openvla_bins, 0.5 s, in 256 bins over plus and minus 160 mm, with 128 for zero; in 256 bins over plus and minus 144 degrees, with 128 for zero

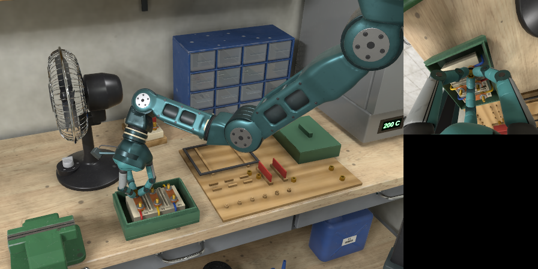R -176 150 1189, -2 85 53, 51 -45 74, 9, tips 0 -12 150, 11 7 150, -11 6 151. Base. Camera 833, 2 -85 -53

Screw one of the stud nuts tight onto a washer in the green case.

128 128 128 128 114 119 26 128 120 131 137 133 132 119 134 133 128 128 128
